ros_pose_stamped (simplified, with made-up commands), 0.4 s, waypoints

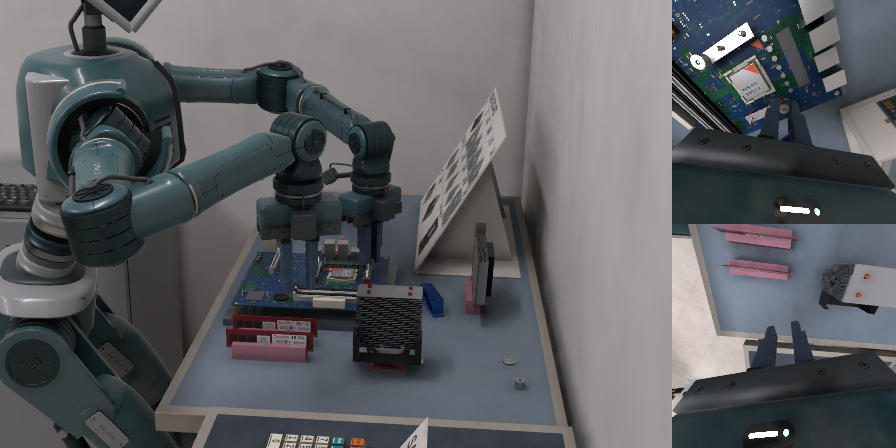R 303 -395 154, 0 0 -100, 100 4 0, 21. L 474 -88 62, 0 0 -100, 84 55 0, 13. Base. Camera 101 -1721 708, 18 93 -33, 98 -19 0
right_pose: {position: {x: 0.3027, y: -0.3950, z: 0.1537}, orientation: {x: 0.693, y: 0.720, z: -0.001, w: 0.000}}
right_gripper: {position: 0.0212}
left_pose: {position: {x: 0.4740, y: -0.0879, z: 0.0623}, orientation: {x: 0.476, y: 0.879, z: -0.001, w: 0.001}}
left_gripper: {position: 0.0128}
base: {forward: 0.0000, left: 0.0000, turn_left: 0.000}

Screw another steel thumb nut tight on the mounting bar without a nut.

right_pose: {position: {x: 0.3027, y: -0.3950, z: 0.1543}, orientation: {x: 0.694, y: 0.720, z: 0.000, w: 0.001}}
left_pose: {position: {x: 0.4730, y: -0.0877, z: 0.0633}, orientation: {x: 0.499, y: 0.866, z: -0.001, w: 0.001}}
left_gripper: {position: 0.0083}
base: {forward: -0.0001, left: 0.0000, turn_left: 0.000}
